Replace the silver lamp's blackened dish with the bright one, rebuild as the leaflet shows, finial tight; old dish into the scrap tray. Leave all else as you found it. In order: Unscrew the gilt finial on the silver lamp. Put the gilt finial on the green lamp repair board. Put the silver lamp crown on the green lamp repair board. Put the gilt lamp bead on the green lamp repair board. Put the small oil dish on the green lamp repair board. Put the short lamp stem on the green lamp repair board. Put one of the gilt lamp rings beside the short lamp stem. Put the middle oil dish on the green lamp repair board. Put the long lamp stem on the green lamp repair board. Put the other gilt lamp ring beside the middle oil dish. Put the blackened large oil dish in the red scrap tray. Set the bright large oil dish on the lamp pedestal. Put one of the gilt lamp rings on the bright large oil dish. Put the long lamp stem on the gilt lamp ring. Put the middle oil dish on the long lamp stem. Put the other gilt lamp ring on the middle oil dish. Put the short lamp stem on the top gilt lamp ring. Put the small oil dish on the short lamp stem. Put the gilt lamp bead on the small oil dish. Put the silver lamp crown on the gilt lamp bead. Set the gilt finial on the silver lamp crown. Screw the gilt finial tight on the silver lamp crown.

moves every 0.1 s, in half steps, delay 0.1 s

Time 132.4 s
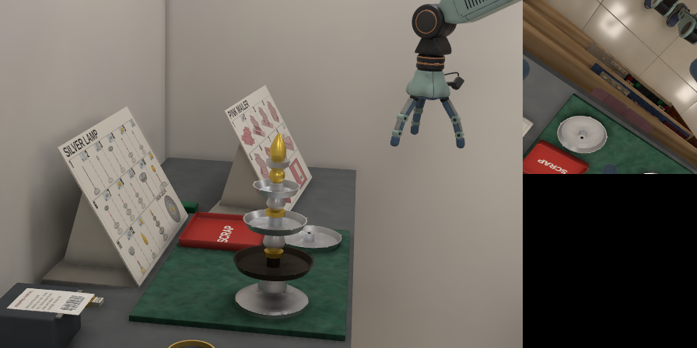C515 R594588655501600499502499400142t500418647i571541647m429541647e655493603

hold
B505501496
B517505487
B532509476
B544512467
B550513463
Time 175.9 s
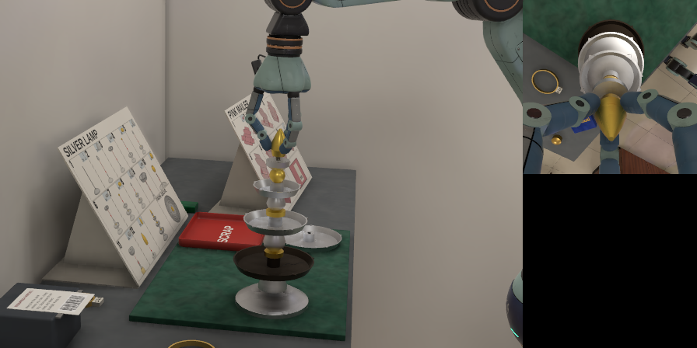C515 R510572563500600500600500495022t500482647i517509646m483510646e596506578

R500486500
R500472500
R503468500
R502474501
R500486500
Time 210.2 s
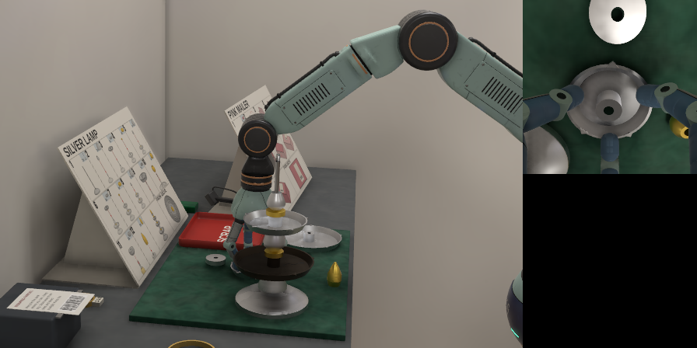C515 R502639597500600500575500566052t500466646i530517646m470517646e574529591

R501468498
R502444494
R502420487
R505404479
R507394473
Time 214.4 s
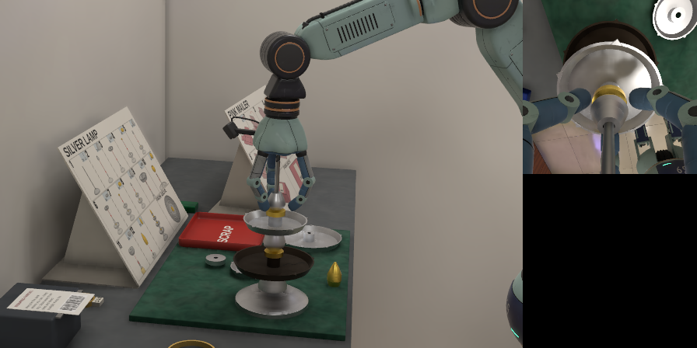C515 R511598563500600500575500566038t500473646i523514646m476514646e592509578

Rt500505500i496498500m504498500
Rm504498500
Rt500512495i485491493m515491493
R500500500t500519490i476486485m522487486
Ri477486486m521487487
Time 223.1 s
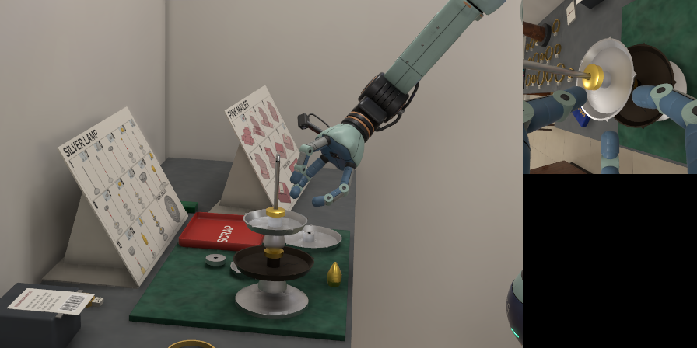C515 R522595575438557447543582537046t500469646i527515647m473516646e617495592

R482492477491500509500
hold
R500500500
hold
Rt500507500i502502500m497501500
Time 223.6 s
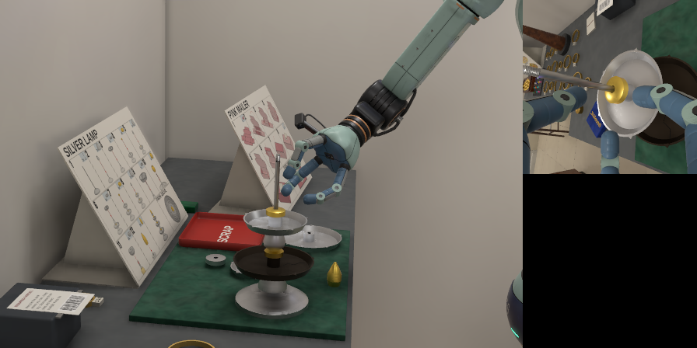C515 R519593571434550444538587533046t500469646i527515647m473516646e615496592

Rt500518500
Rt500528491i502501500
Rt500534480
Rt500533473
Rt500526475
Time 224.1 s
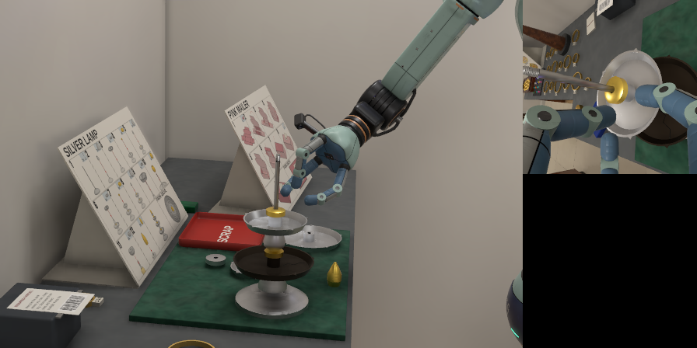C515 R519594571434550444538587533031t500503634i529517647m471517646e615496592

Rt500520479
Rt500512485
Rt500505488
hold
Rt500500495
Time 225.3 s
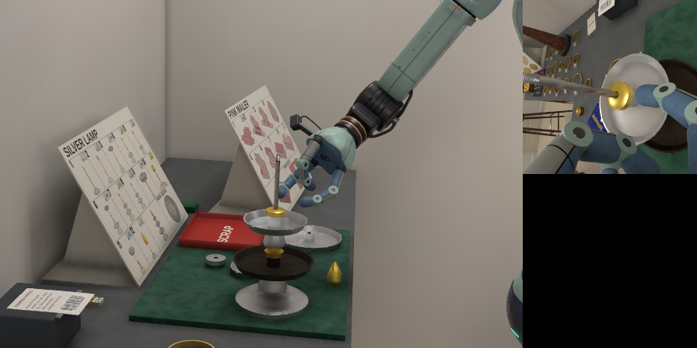C515 R516594568434550444538586533048t500528600i529517647m470517646e613497591

R475522477
R488518489t500500502
R497510498
R500504500t500500502
Rt500500501
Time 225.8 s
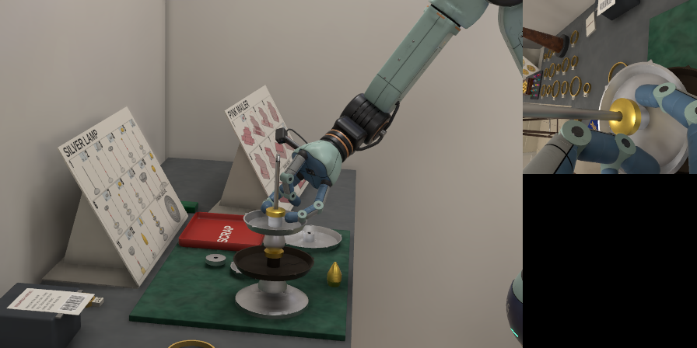C515 R510599563434550444538586533048t500528602i529517647m470517646e606500590

hold
Ri494497500m507497500
Ri492496500m508496500
Ri493496500
hold
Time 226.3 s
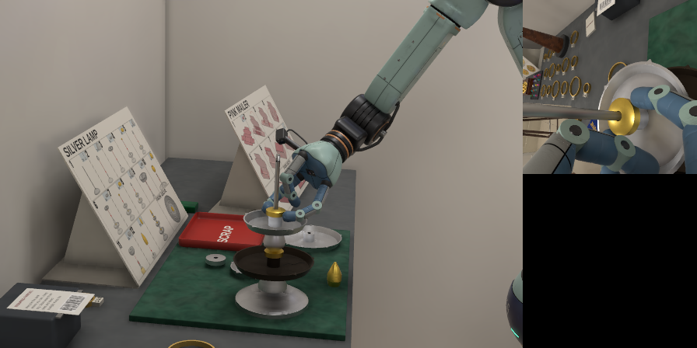C515 R510599563434550444538587533040t500528602i524514647m476514646e606500590

Ri496498499m503498500
Ri495497499m505497500
Ri493497498m506496500
Ri492497498m507496499
Ri490497497m508497498
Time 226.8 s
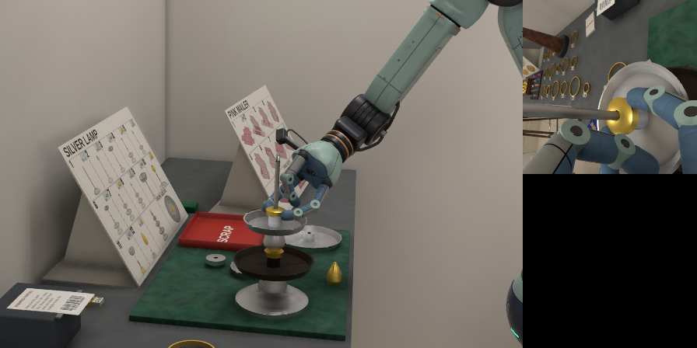C515 R510599563434550444538586533037t500528602i523512647m478512648e606500590

Ri489497496m508498496
hold
hold
hold
R500490500
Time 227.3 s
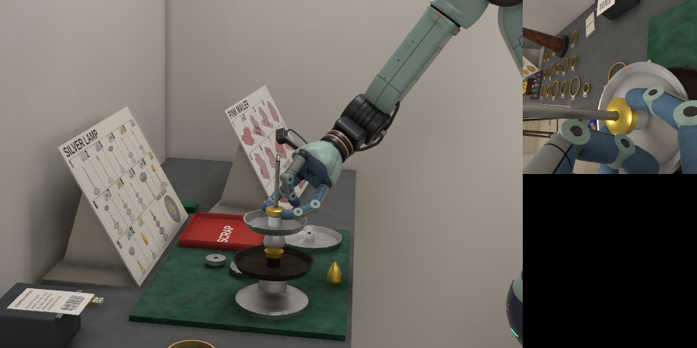C515 R510599563434550444538586533036t500528603i522512647m478511647e606500590

R500478500
R502456501
R503436500
R501420498
R500414500
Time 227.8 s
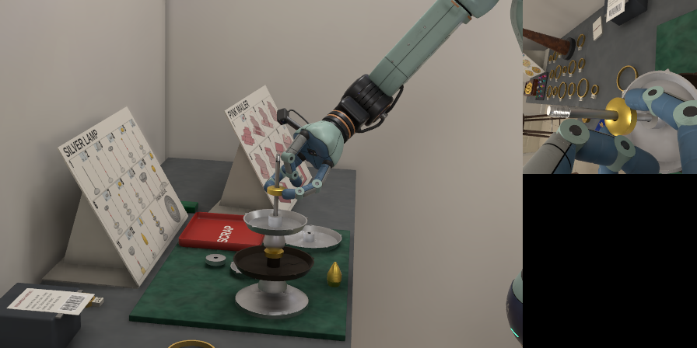C515 R511588563434550444538586533036t500528602i522511647m478511647e612497590

R500412500499498502500
R500418500
R500434500
R500454500
R500478500
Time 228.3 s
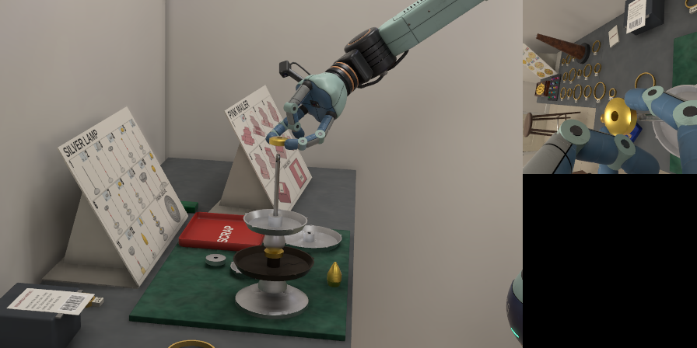C515 R511567563434550443537587533036t500528602i522511647m477511647e625492588

hold
hold
hold
R513504512
R528512530
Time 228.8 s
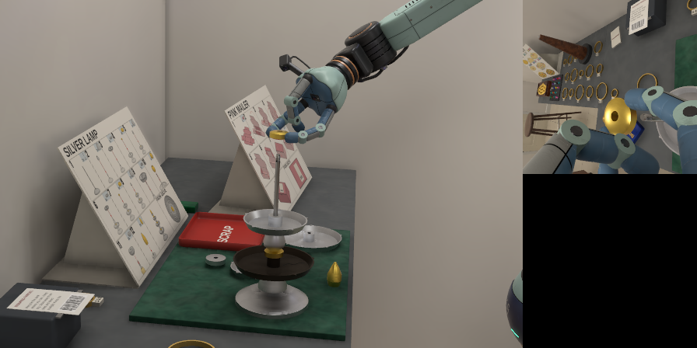C515 R511566563435550443537587533036t500528603i522511647m477511647e626492588

R537530547
R541552560501500498500
R536568563
R528580563501500498500
R524588559
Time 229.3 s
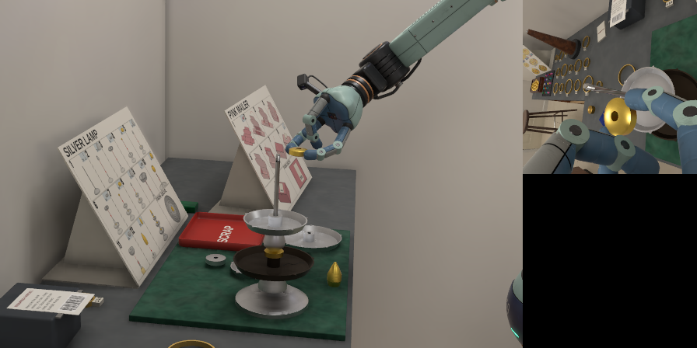C515 R521578578435550443537587533036t500528603i522511647m477511647e626492590

R520590557502500497500
R515592553
R512594551
R512598548503500500500
R508596543
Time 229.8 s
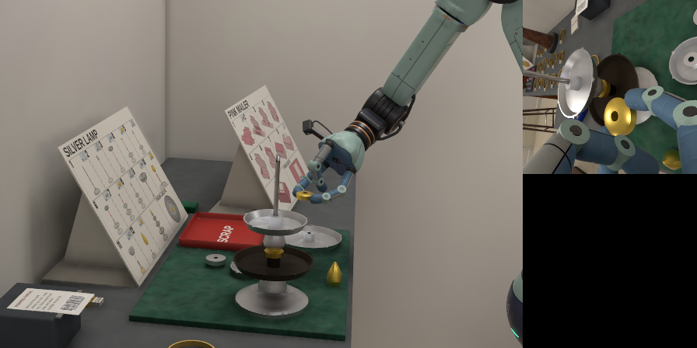C515 R525603592435551444538586534036t500528602i522511647m477511647e611499600

R507596538
R505592531501502498500
R503574520
R501554508
R500528503
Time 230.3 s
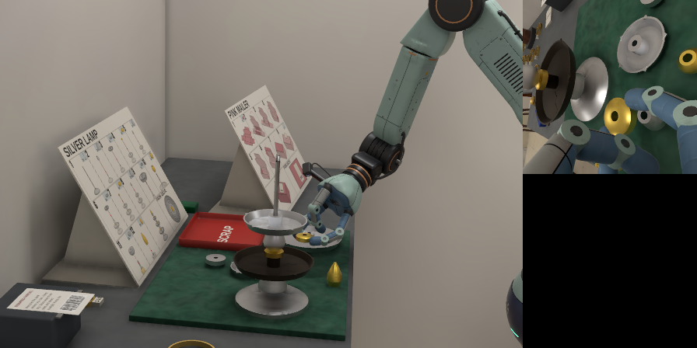C515 R527626601435552444539586534036t500528602i522511647m477511647e595513613

hold
hold
R501500498501500498500
hold
hold
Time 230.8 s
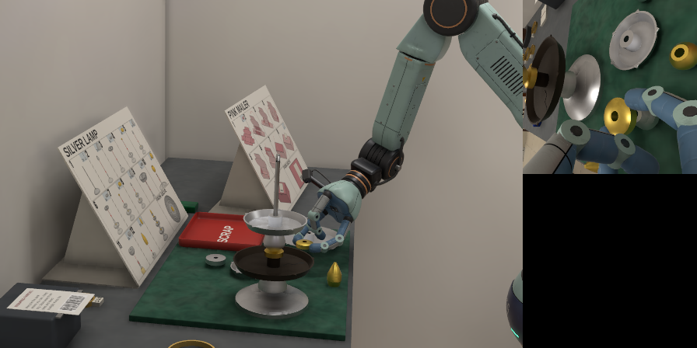C515 R527629601435553445539585535036t500528603i522511647m477511647e593515615

R497514498
R494528495
R495526496
R498516499
hold
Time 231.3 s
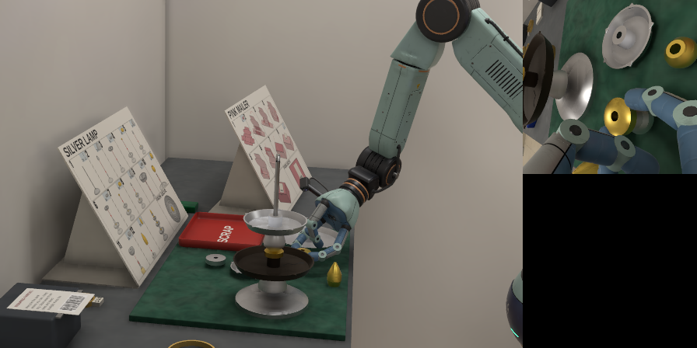C515 R526633600435553445539585535036t500528602i522511647m477511647e590518616

R500502500
hold
hold
Ri509505500m491505500
Ri511507499m489507499
hold
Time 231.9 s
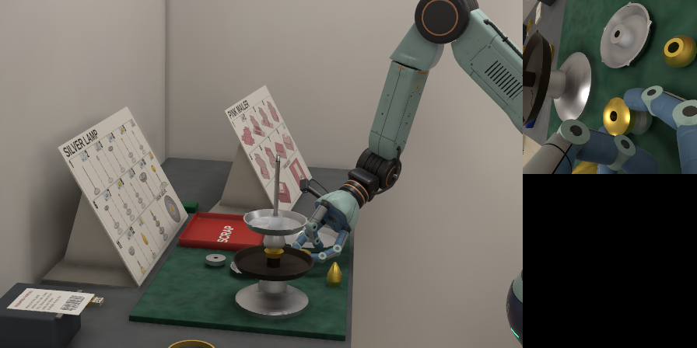C515 R526634600435553445539585535036t500528602i522511646m476510646e589519616

Ri508505500m493505500
Ri501502501m500502501
Ri498500501m503501501
hold
hold
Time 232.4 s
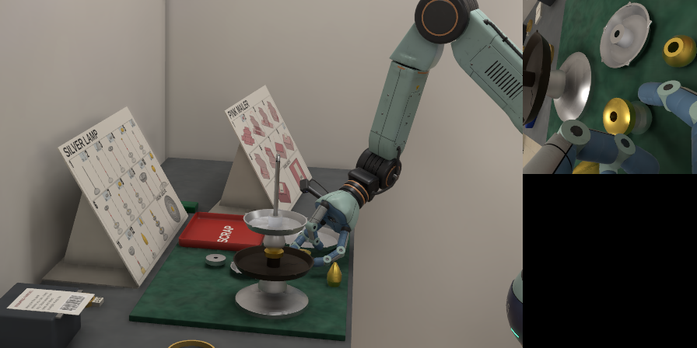C515 R526634600435553445540585535051t500528602i532518646m468517647e589519616

Rm502500500
Ri499500500
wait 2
R503482502
R506462502
R507444490
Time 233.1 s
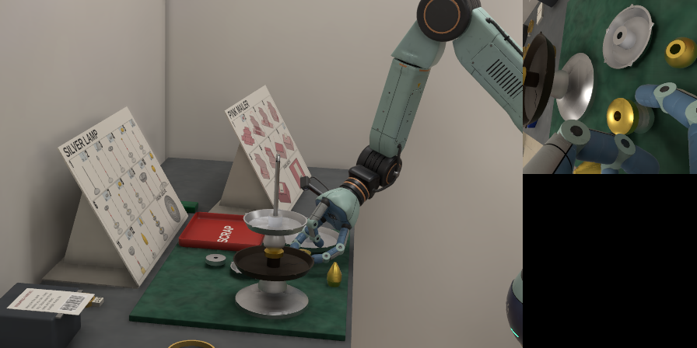C515 R526631600435553445540585535048t500528602i529517646m471517647e590518616

R505432476501500498500
R501422458502500497500
R495416442502500497500
R491416431504498495500
R487422426504498495500
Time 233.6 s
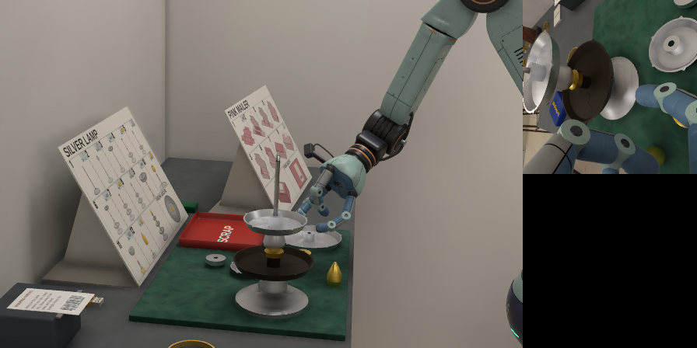C515 R526611590436555446542583536048t500528603i529517646m471517647e604504604

R480432426502500497500
R475442430502500497500
R471462444
R474480461
R483494480
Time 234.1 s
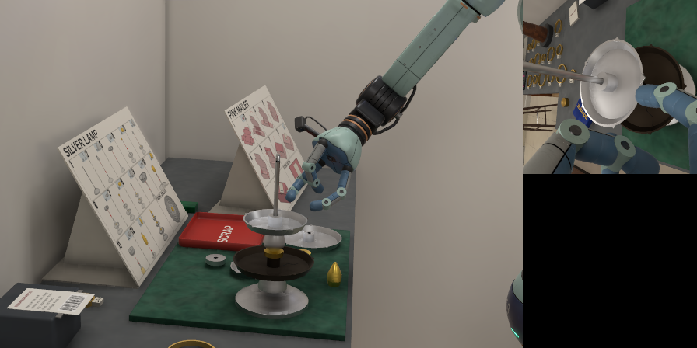C515 R521597572439559447544581539048t500528602i529517646m471517647e616496592

hold
R500500500
hold
Ri494496500m506496500
hold
hold
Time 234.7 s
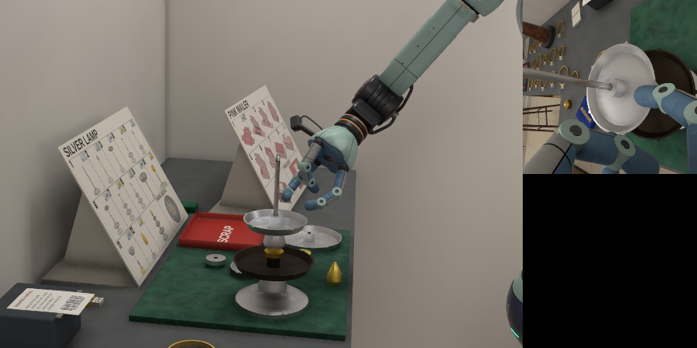C515 R519596571439559447544581539044t500528602i527515647m473516647e615496591

Ri497499500
hold
hold
hold
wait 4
R485504487
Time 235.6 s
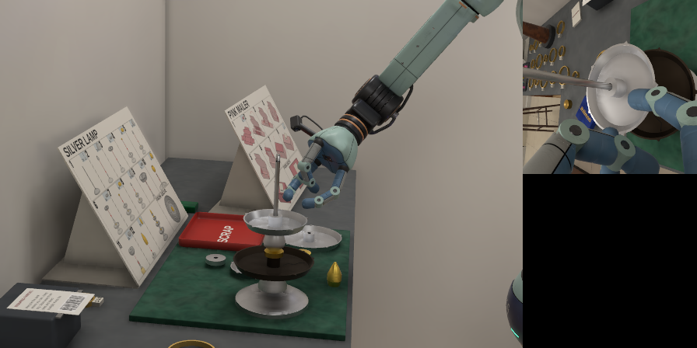C515 R519596571439559447544581539038t500528603i523513646m477514647e615496591

R467508474498500499500
R460518466
R464526468
R475524479500502500500
R490518490
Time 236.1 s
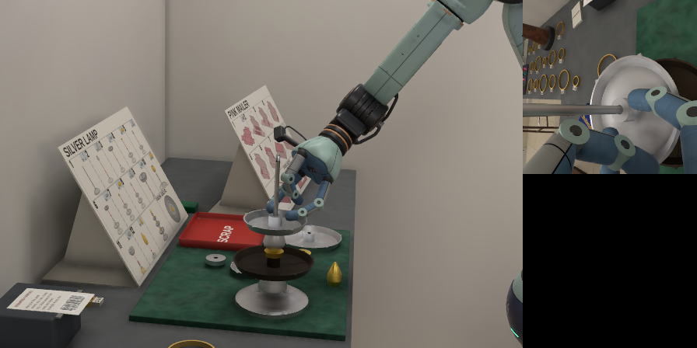C515 R511601564439559447545581538038t500528602i523513646m477514647e608499590

R497510498
hold
R500500500
hold
Ri494496501m507496500
Rm506497501
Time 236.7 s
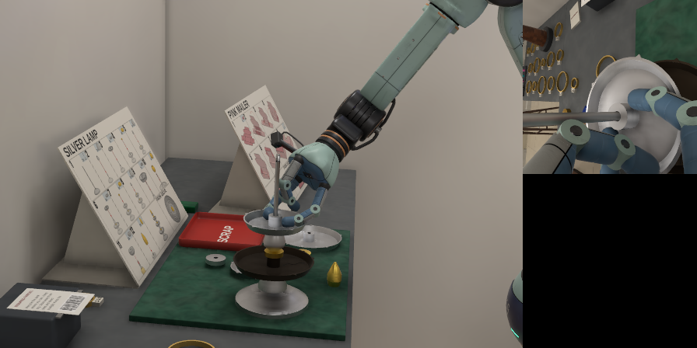C515 R510602563439559447545581538038t500528602i523513647m477513647e606500590

Ri494496501m506497501
Ri492496499m507496500
Ri492496499m507496500
Ri491496498m507496499
Ri490496498m510496498
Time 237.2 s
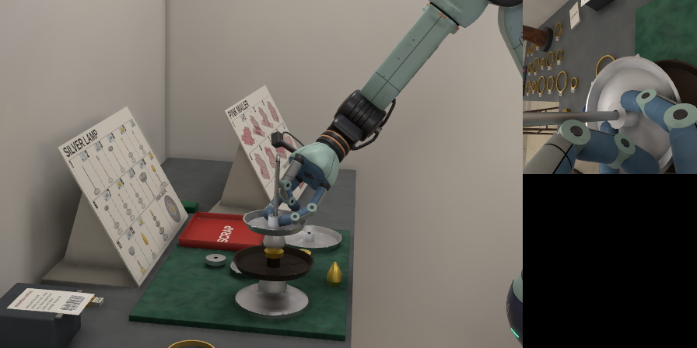C515 R510602563439559447545581538029t500528602i517509649m482509649e606500590

hold
Ri491496497
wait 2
R498494499
R500484500
R500466500
R500450500
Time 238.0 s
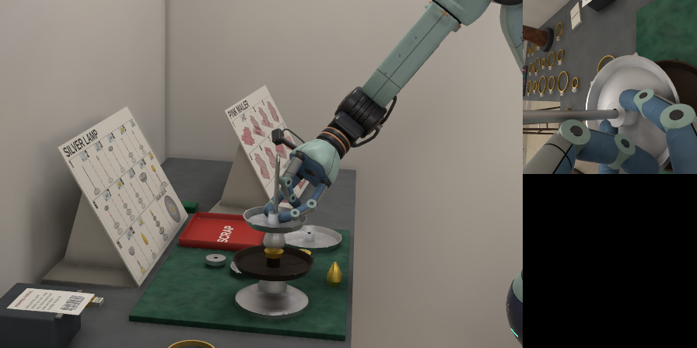C515 R511600563439559447545581538029t500528602i517508650m483509650e607500590

R500436500
R499426502
R499422502
R500420500
R498426499
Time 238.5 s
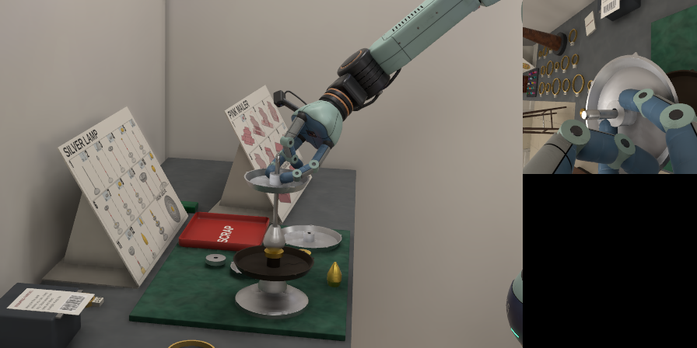C515 R511581564439559447545581538028t500528603i517508650m483508650e618495588

R497430500
R499446502
R500462500
R500482500
hold
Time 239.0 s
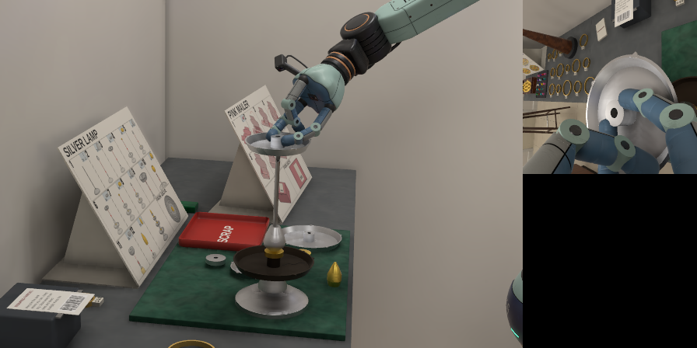C515 R510567564439559447545581538028t500528602i518507650m483508650e626492587

hold
hold
R484492508
R463486520
R438490534
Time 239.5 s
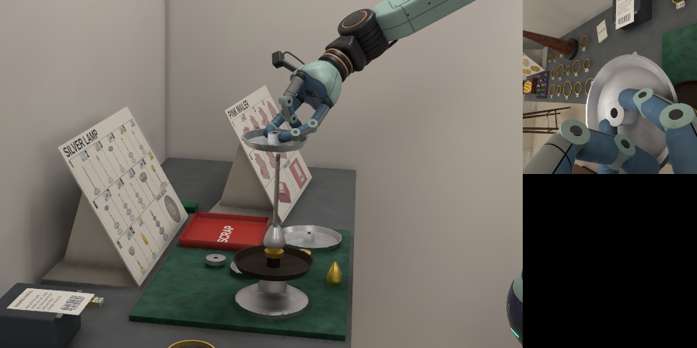C515 R508566565439559447545581538028t500528602i518507650m483508650e625492588

R421500544
R417526546499500502500
R421554544
R430576538497502500500
R443590530
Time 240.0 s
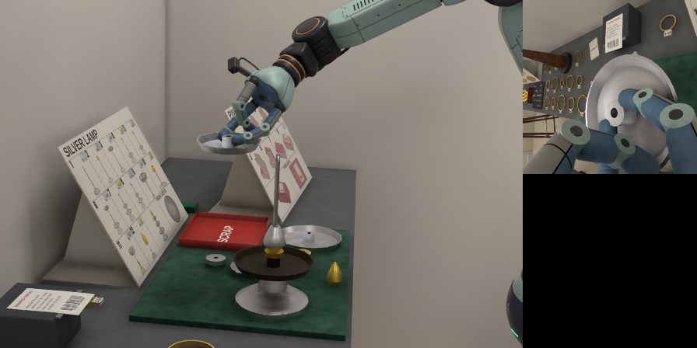C515 R487573576439559446545581538028t500528603i518507650m483508650e606500592

R455600524499500502500
R465604521498500503500
R470608518
R475610514
R480610510
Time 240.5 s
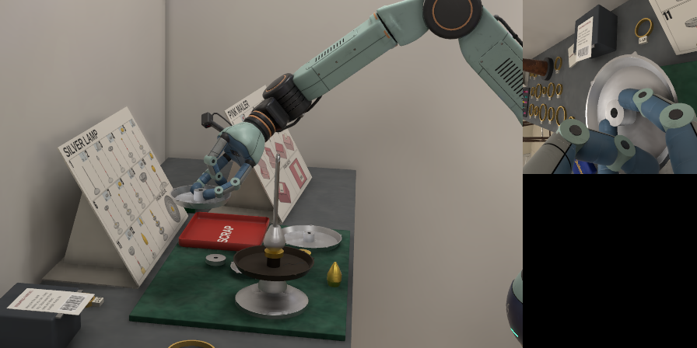C515 R476601582439557445544582536028t500528603i518507650m483508650e587515598

R484612508499500502500
R490608507497500500500
R491606506
R495588504
R499568502
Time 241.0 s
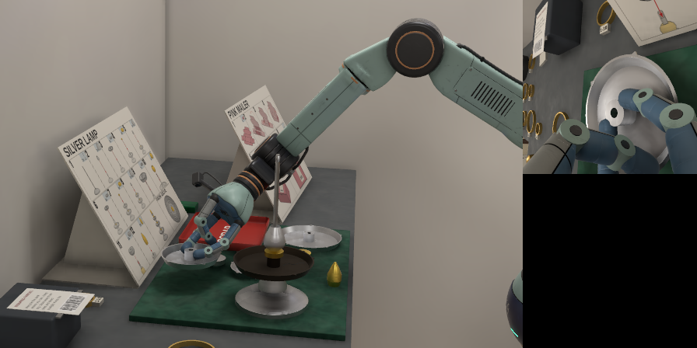C515 R473630584439556444544583535028t500528602i518507650m483508650e573534603

R500544500
R501526498
R500510500
hold
hold
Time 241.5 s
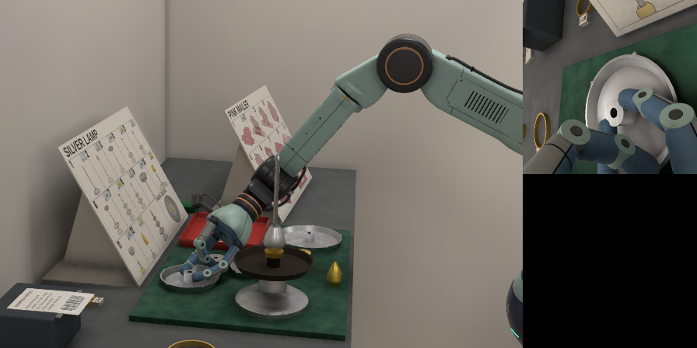C515 R472639584438556444544583535028t500528602i518507649m483507650e569541604

hold
Ri507504500m493504500
hold
Ri506503499m494503499
Ri504503499m496503499
Ri501502499m499502499
Ri500504498m500501499
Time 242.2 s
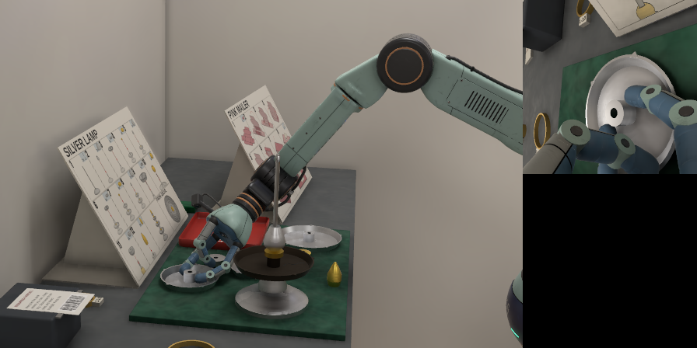C515 R472639584438556445544583535037t500528602i523510649m477511649e569541604

Ri499505498m501500499
Ri499506499
Ri500507501
Ri500507503
Ri499504502
Ri499501502
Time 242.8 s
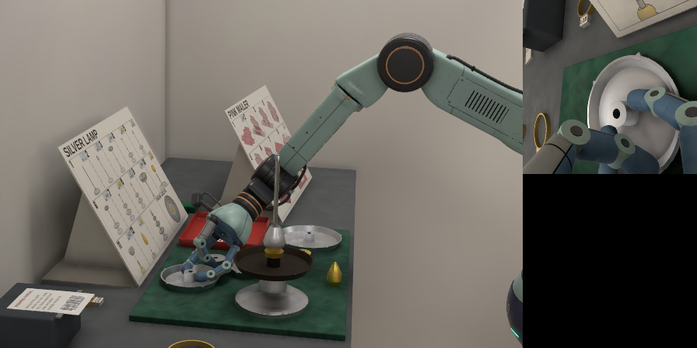C515 R472639584438556445544583536037t500528603i522514648m477512648e569541604

R503500500i500499502
R503482502i502497501
R508456506i502496500
R521428508499500502500i501499498m500501500
R536410509m500501499
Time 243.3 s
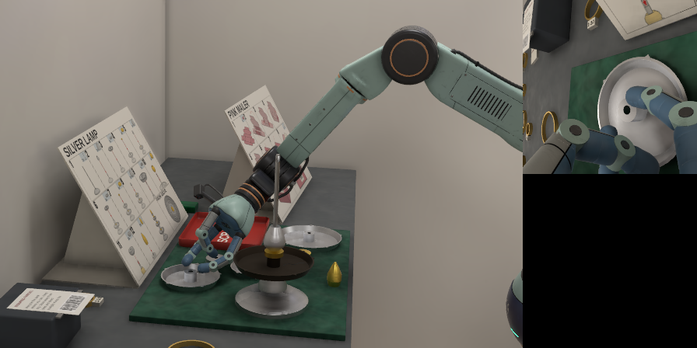C515 R474632585438556445544583535037t500528603i523511649m477512648e571537604

R556408504498500503500i500502498m500501499
R578414498498500503500
R597432489498500503500
R605450482498498503500
R610466474498498503500
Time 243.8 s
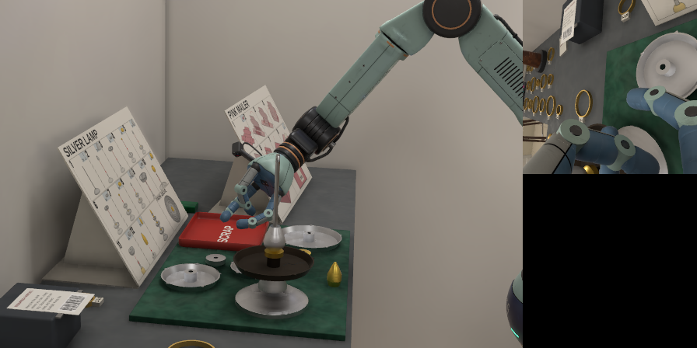C515 R494610584436553444541585533037t500528602i523513647m477513647e588515601

R610480469498498503500
R598492460
R579500453499498502500
R540506455
R508506461
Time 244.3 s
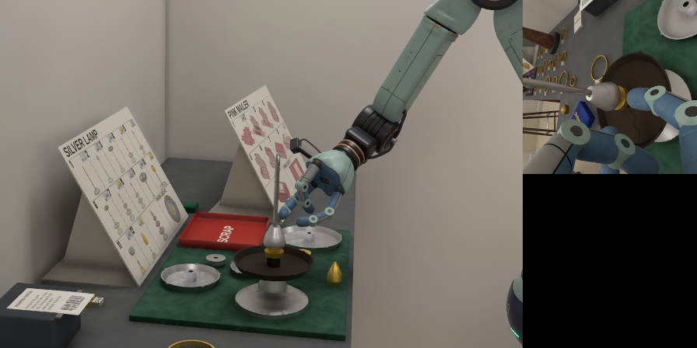C515 R519606574434550444538587532038t500528602i523513647m477513647e604502596

R497504478
R498500493500500500500
hold
hold
Ri508505500m492505500
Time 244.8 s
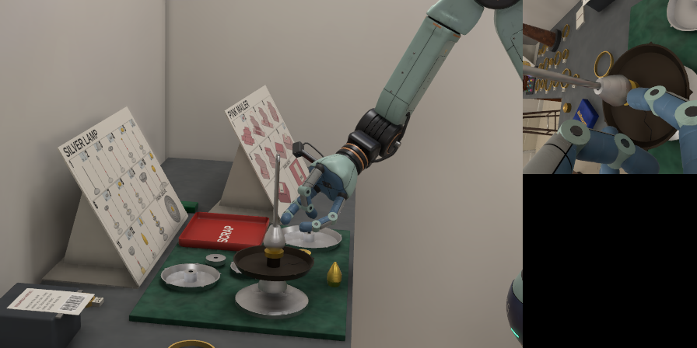C515 R519607571434550444538586533037t500528603i523513647m477513647e604502594

hold
Ri508505500m492505500
Rm495503500
hold
hold
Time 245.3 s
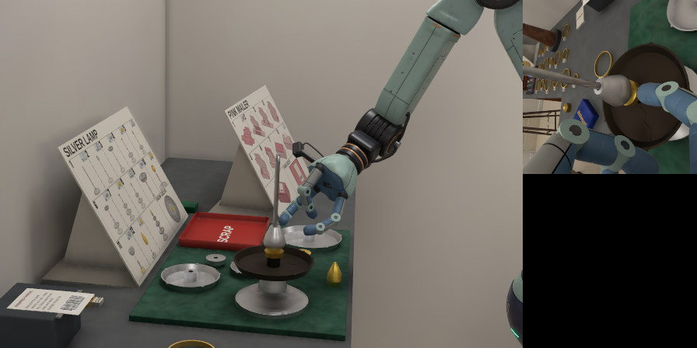C515 R519607571435550443538587533052t500528602i532518647m468518647e604502594

hold
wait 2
R485504487
R468508472
R462516464
R465524467
